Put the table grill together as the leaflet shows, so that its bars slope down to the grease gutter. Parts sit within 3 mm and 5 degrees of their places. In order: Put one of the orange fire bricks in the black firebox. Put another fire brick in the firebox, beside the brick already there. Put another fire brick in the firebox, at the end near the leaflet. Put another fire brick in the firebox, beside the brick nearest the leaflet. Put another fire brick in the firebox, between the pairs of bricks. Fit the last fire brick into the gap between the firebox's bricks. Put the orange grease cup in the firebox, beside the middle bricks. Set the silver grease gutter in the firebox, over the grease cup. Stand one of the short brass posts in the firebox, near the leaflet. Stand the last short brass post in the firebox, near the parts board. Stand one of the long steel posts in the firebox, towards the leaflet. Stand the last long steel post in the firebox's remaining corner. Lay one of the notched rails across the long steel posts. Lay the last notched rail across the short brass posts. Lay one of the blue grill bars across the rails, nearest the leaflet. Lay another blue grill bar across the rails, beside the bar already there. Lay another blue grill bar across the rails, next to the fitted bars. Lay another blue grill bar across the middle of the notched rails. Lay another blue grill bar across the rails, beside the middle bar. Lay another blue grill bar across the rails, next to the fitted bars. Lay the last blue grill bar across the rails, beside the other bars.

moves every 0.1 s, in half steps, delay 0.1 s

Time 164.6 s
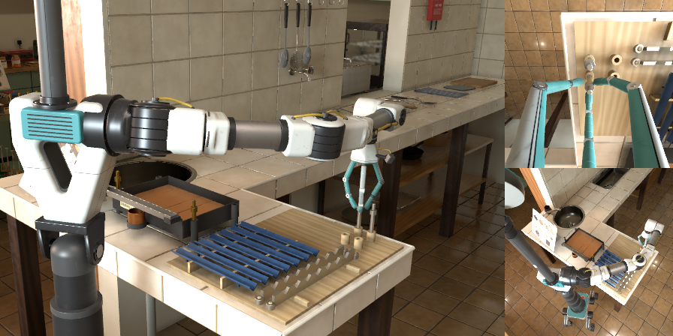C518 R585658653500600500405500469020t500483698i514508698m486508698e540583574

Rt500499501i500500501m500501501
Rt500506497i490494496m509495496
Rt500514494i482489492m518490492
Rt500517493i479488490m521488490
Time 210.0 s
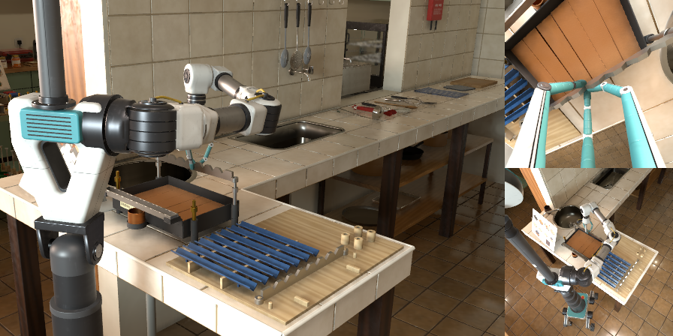C518 R456643697496600493526508596004t500488698i497504695m491501698e506583628

R498492498
hold
R498492500
hold
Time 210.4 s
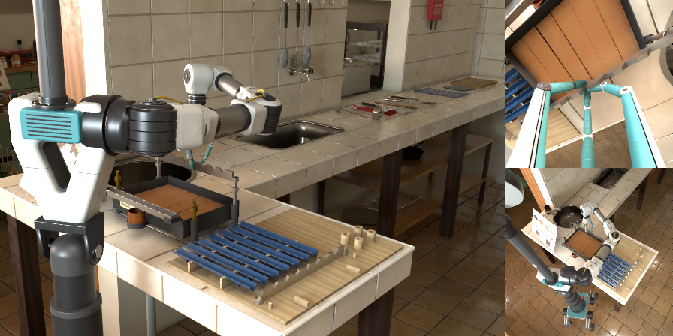C518 R456643698496600494525507597004t500488698i497504695m491501698e506583627

hold
hold
R498498498
R498504498
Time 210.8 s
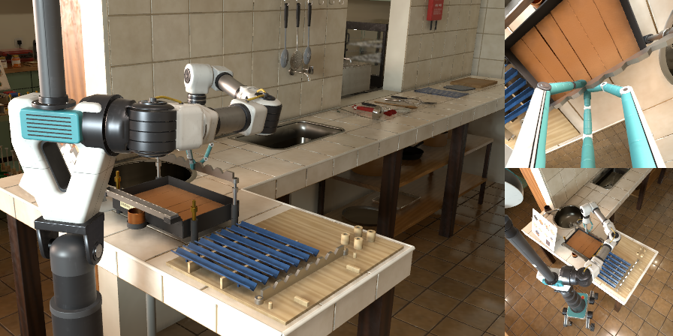C518 R456643698496600494525507597004t500488698i497504695m491501698e506583627

R498508496
R496506496
R496502498
hold
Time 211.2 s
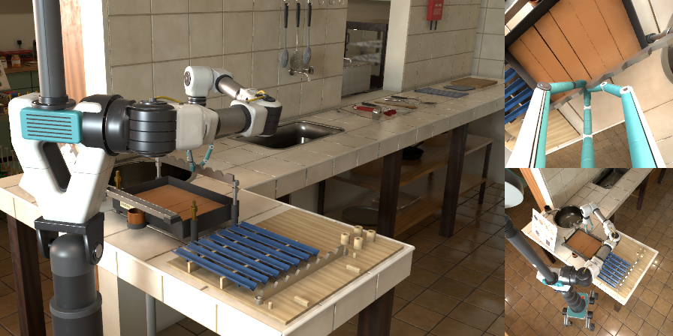C518 R456645698496600494525507597004t500488698i497504695m491501698e507583627

hold
hold
R498498496
R496502496
hold
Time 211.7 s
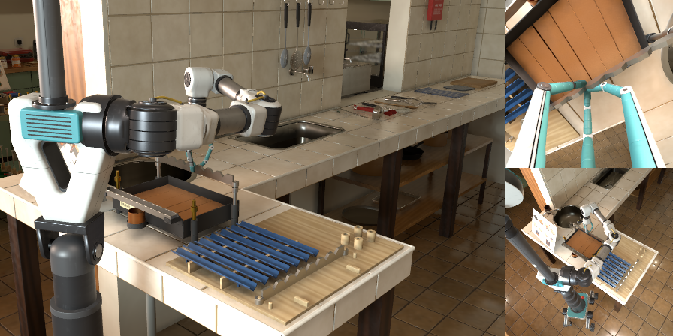C518 R456646698496600494525507597004t500488698i497504695m491501698e506584627

R496498498
hold
hold
R498498496t500513496i493491496m516494493
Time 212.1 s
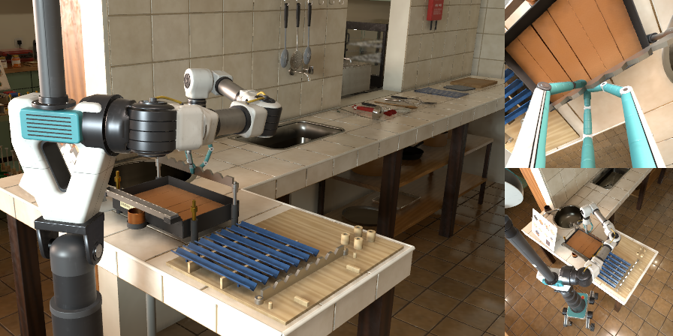C518 R456647698496600494525507597004t500488698i497504695m491501698e506584627

Rt500504499i498497499m506498498
Rt500499500i501500500m499500500
Rt500499500i501500500m499501500
R498498498t500498500i502500500m499501500
Rt500498499i502500500m499501499
Rt500494500i509503501m495504500
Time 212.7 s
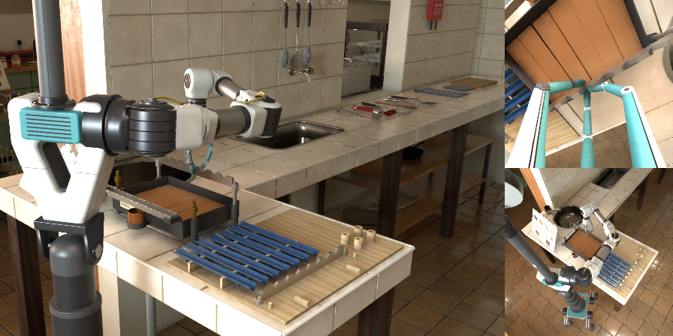C518 R456647698496600494525507597009t500485699i498506695m488502699e507584627

Rt500494500i516504503m495505500
Rt500497501i519504504m496505501
Rt500500501i517502504
R496498498500502500500i514500503m500502501
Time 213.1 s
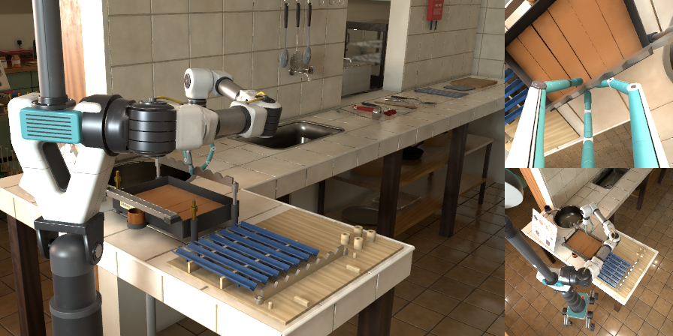C518 R456647698496600494525507597024t500480699i512511698m484507699e507584627

R496496496500512498500
R496496494502524498500i506497501m500501500
R496496492504534496500
R496496492504542494500i502496500
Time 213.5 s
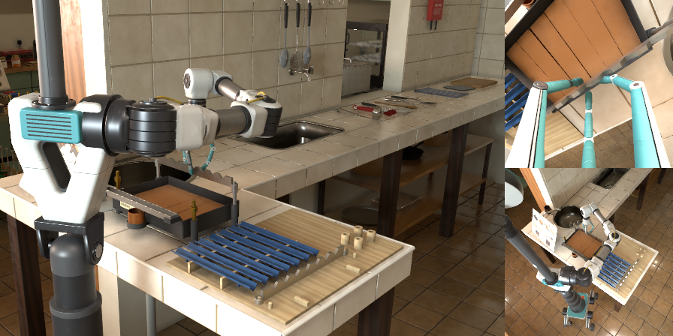C518 R456647698496600495531506595030t500480700i522513700m483509700e507584627

R496496492504546494500i501496500
R496496492504546494500i499496500
R498496492506542496500i497496500
R498496492504534496500i496497499
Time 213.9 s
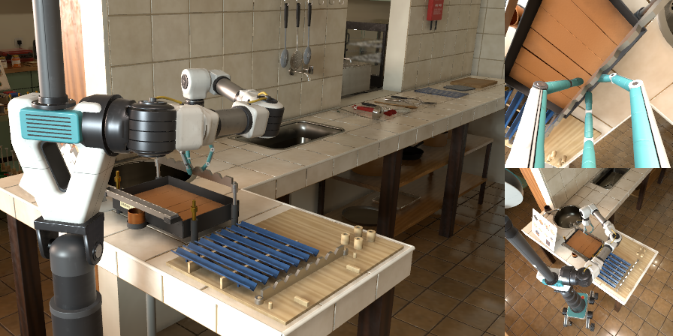C518 R456646697499600498558502582030t500480700i523509701m483509700e508584626

Ri495498499
Ri496499499
R496498498500502500500i496500499
Ri498501499
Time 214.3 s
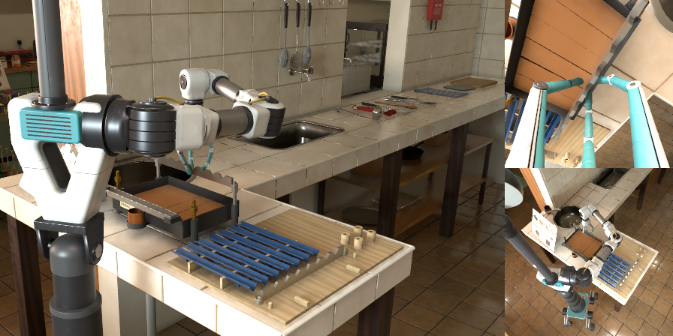C518 R456646696500600500567500574026t500480700i518508700m483509700e509584625

R498498498i499502500
hold
hold
R498498500
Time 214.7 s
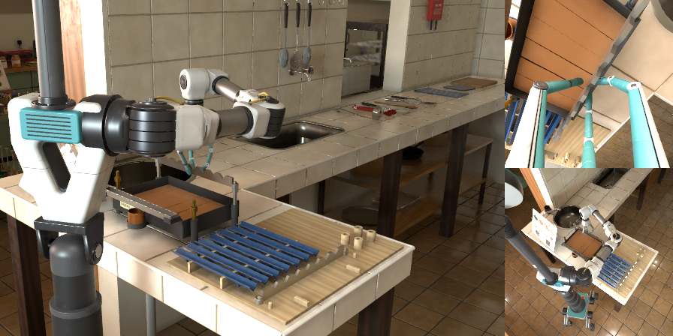C518 R456646696500600500567501574026t500480700i517510700m483510700e509584625

hold
R498498500
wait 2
R498466498502502498500
R502436494502506498500t500501500i499499500m501499500
R522424472500516500500t500505498i494496498m506496498
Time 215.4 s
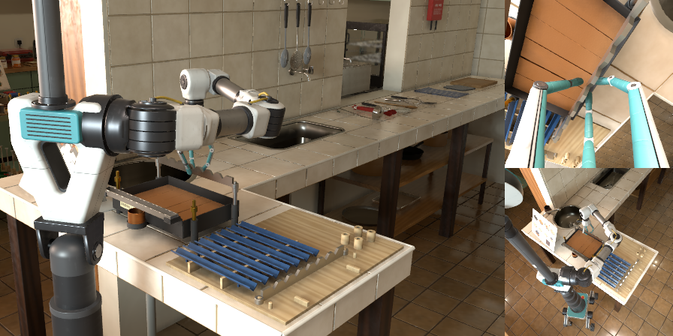C518 R457646696500600500567500574026t500480700i517510700m483510700e509584625

R549438446500526500500t500502500i498499500m502499500
R575464423500536500500
R587482413500542500500i502501501
R591494405498544500500
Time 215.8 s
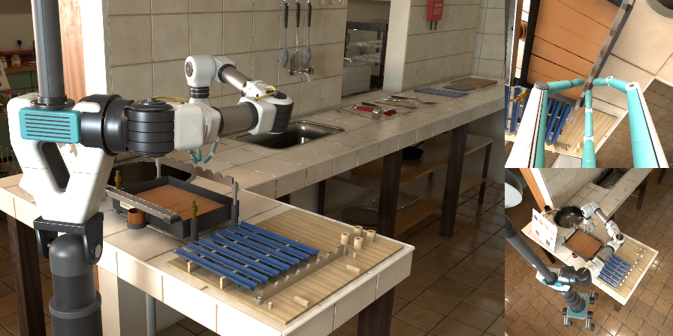C518 R464635690500600501576499564020t500483700i514508699m486508699e516580619

R589498405498544500500e575496399
R587498403498542500500e571498391
R585498403498542500500e565496387
R585498401498542500500
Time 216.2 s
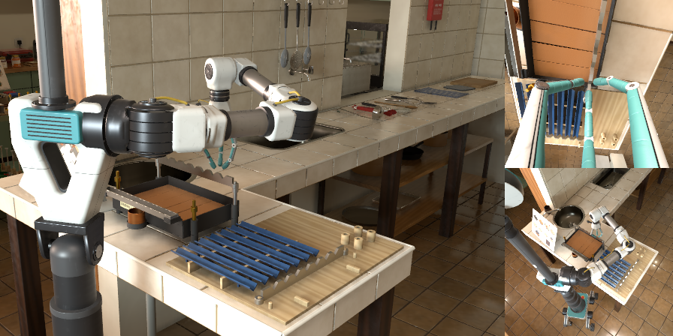C518 R480634673500600501591500542021t500483700i515508700m486508700e529579601

R585498401498542500500
R583496399500540500500
R581496399500540500500
R579498397498540500500
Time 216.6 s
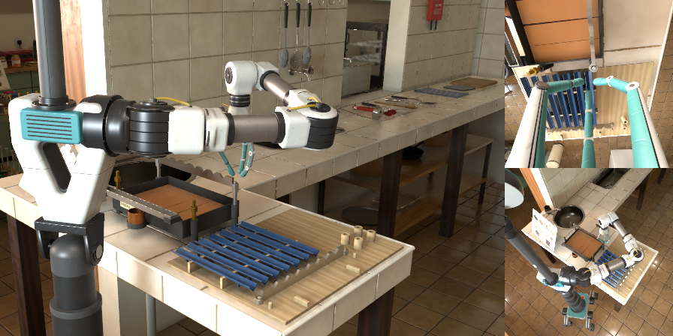C518 R493634658500600500598500521021t500483700i515508700m486508700e539579580

R577498395498540500500
R575498395498538500500
R573496393498536500500
R569498391498536500500
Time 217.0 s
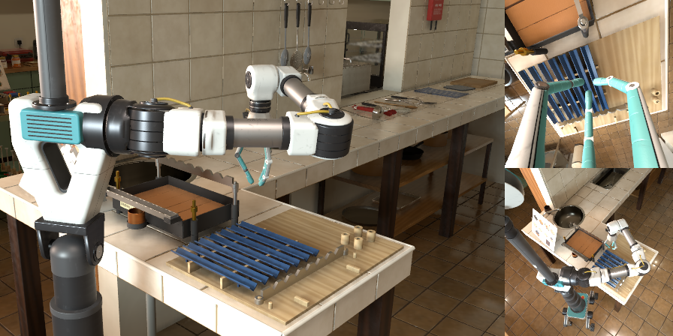C518 R508634640500600501600500497021t500483700i515508700m486508700e543577557

R569496389500536500500
R567498387500534500500
R565498385500534500500
R563502387498534500500e461480368
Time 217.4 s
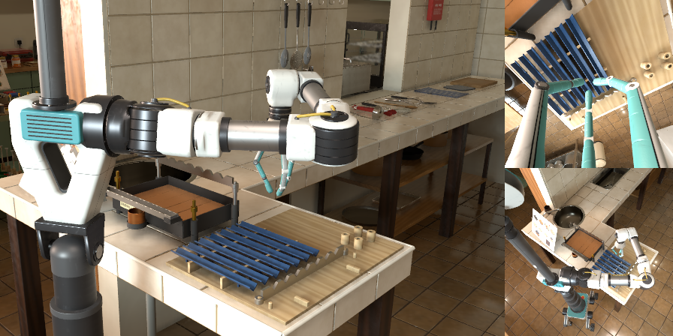C518 R522634619500600501596500473021t500483700i515508700m486508700e541573532

R561510389498534500500e453478376
R557530395498534500500e451484388
R553554402498534500500
R543580422500534500500
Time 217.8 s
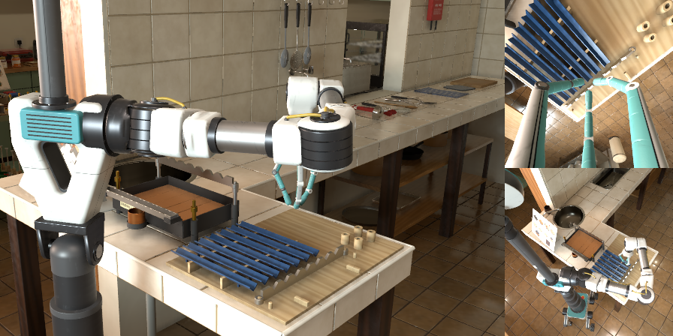C518 R533637599500600500589501454021t500483700i515508700m486508700e533569511

R531600442500530498500
R518614464500526498500e486498478
R508614480500520498500e498506496
R502598492500514500500
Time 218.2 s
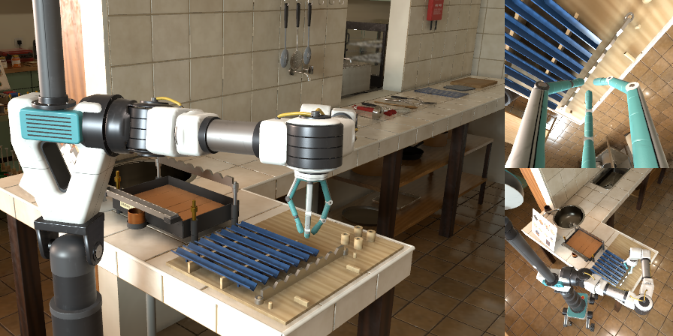C518 R540653588500600500579500438021t500483700i515508700m485508700e528567501

R498574498
R498544500
hold
hold
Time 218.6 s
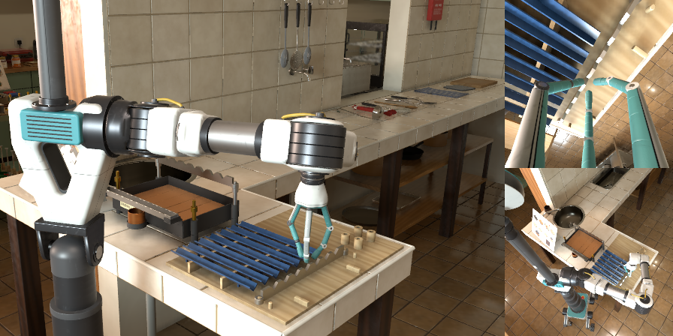C518 R540668587500600500575500433021t500483700i515508700m485508700e529568503

hold
hold
R496496502
hold
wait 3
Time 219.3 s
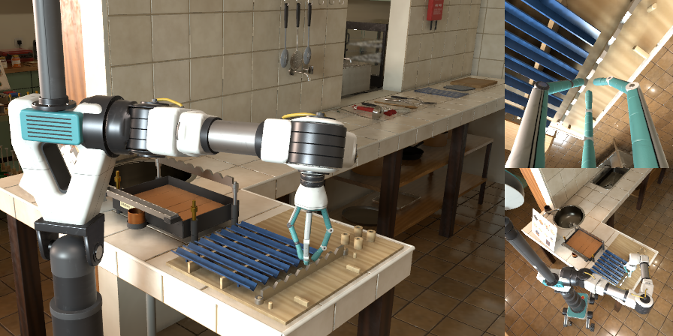C518 R540668587500600500575500433021t500483700i515508700m485508700e529568503

hold
R498514500500502500500
R498530502
R500542502
R498542502
R498538500
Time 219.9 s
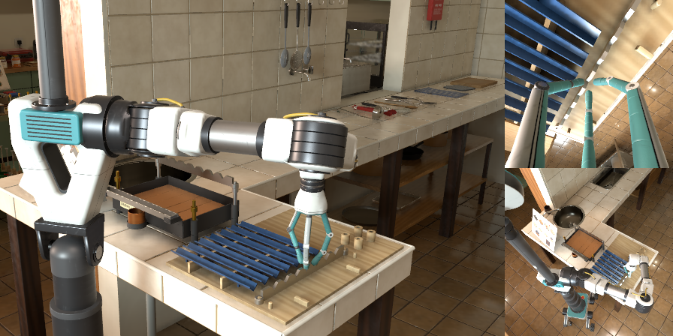C518 R540673587500600500574500433021t500483700i515508700m485508700e530568504

R498534498
R498522498
hold
R496502500
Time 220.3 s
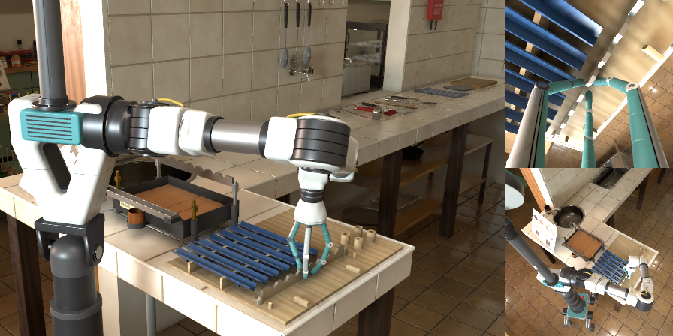C518 R540679587500600500574500433020t500484699i515508700m485508700e531569507

Rt500498500
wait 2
R496498502t500497501
Rt500500501i497499500m503499500
R494498504t500503501i495498500m505497500
Rt500504500i495497500
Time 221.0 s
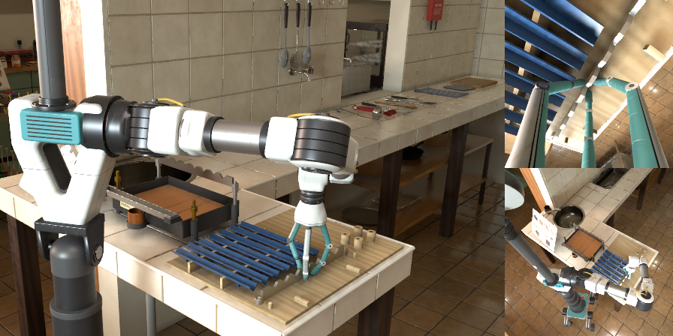C518 R540679587500600500574500433017t500485699i513508700m487508700e531569507

Rt500505500i496497500m505497500
Rt500503499i496497498m505497498
Rt500510496i488492494m513492494
Rt500516494i481488491m518488491
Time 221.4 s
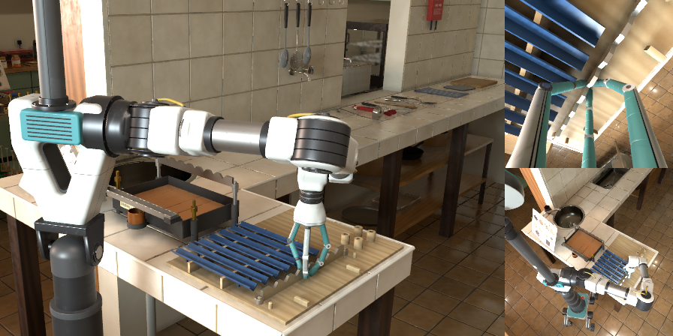C518 R540679587500600500574500433009t500488699i509506699m492506699e531569507

Rt500513495i489491495m510490495
Ri492491496m508490496
Rt500513495i496491497m505490496
Ri497490497
Rm504489496
hold
Rt500514495i498489498m503488497
hold
Rt500515494m502488497
hold
Ri499489497
hold
Ri500489497m501488497
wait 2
R496494502
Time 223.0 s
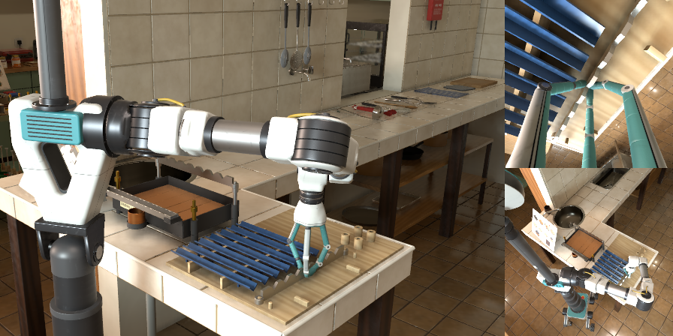C518 R540680587500600500574500433002t500489699i503504697m497504697e532569507

R494490502
R494484502e496508490
R496478500t500518492i498487497m503486496e496502492
R496472500t500521491i496485496m505484495e494504488
R496470500t500520492i494484495m507483494e496500494
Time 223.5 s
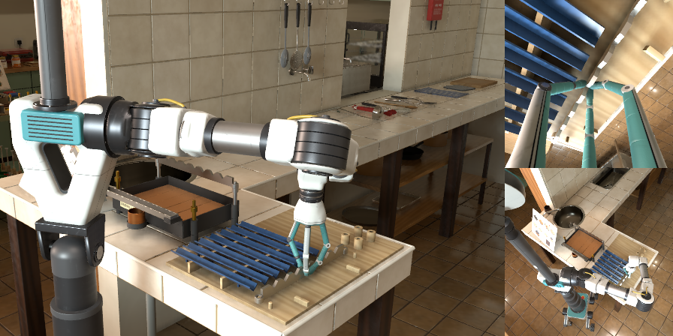C518 R540678587500600500574500433002t500489698i503504697m497504697e531570506

R496472500t500519493i495484495m506483494
R496468500
Ri496484495m505483494
R496484500
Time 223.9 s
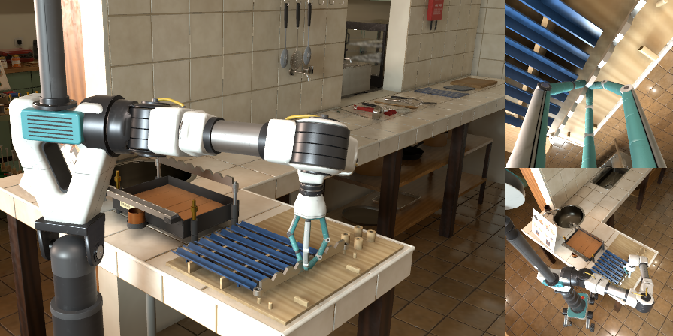C518 R540674588500600500574500433001t500488699i503503697m497503697e530569505

hold
hold
Rt500519493i485490492m516490492
hold
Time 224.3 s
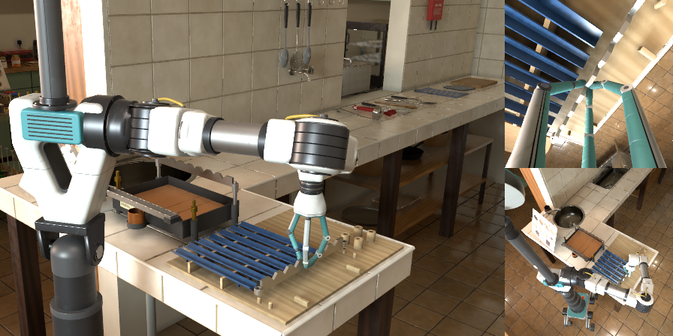C518 R540673588500600500574500433001t500487699i503503697m497503697e530569505

hold
hold
R496478500
R496462500
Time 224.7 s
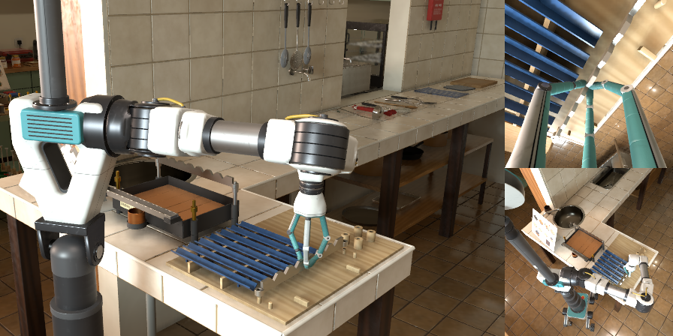C518 R540673588500600500574500433001t500488699i502504697m497504697e530569505

R496438500
R496422500
R494406504500496500500
R490396510500494500500e494498492
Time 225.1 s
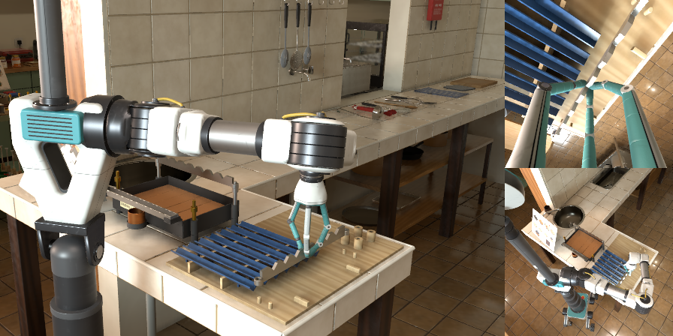C518 R540666588500600500574500433001t500488699i502504697m497504697e529568503

R484390520500492500500e502508504
R478390532500492500500
R470398546500488500500
R461410560500486500500
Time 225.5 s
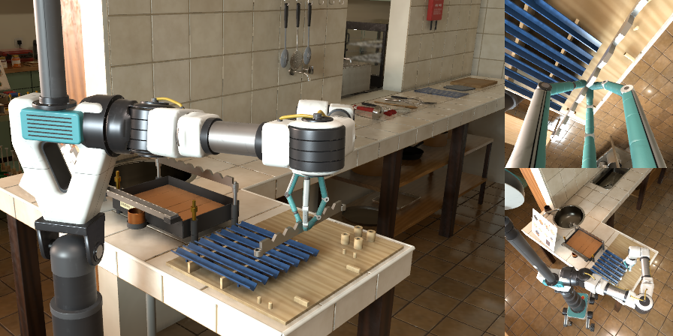C518 R538648591500600500577500436001t500489699i502504697m497504697e529568502

R453426572498482500500
R447440582498478500500
R443456587498474500500
R441468591500472502500
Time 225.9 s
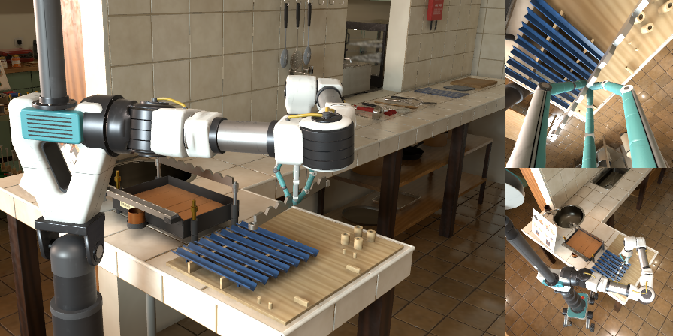C518 R530634604500600500584500446001t500489699i502504697m497504697e535570514

R439480593500470502500
R437488593500466502500
R433492591500464500500
R431494589502460500500
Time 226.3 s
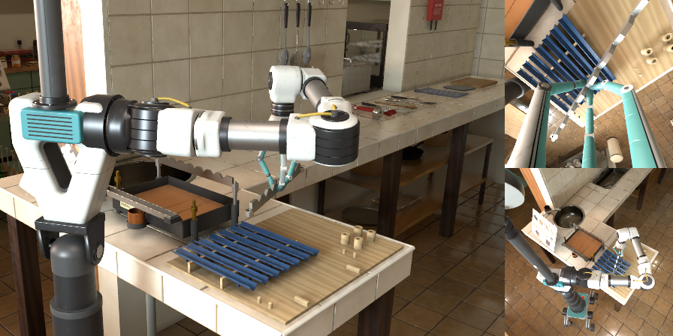C518 R520632621499600499593501462001t500489699i502504697m497504697e541573534

R427494585502458500500
R425492583500456502500
R419492579500456502500
R417492577500456502500e489510606
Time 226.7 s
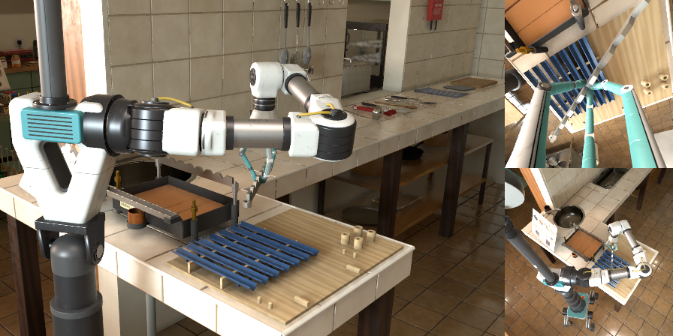C518 R508632636499600498599501487001t500489699i502504697m497504697e543577555

R413494571502454502500e483506600
R409492567502454502500e479504598
R403492559502454502500
R401494555502456502500
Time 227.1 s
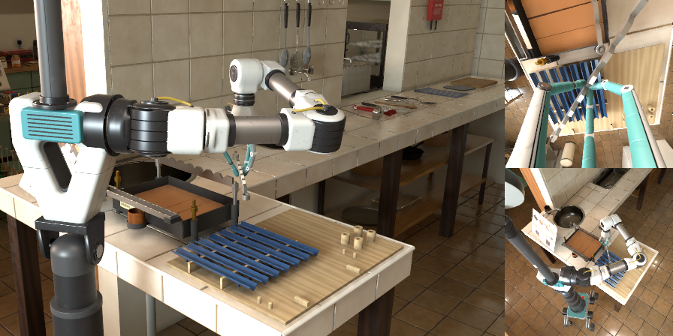C518 R493632649498600498599502514001t500489699i502504697m497504697e540578575

R398494547502458502500
R394494541500460502500
R390492533500462502500
R390492527502464502500
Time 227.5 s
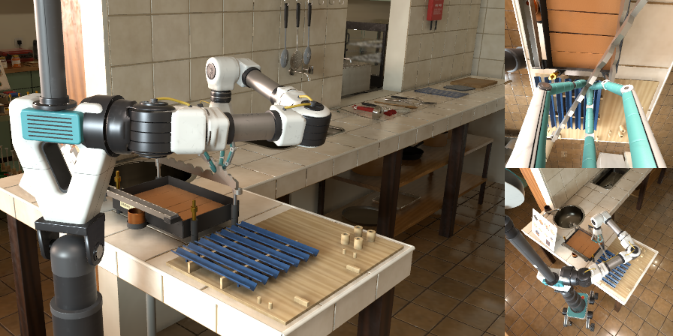C518 R476632658498600497592503539001t500489699i502504697m497504697e534580592

R388492519502466502500
R388494515502468502500
R386494513500472502500e451486570
R386494513500474502500e447472568
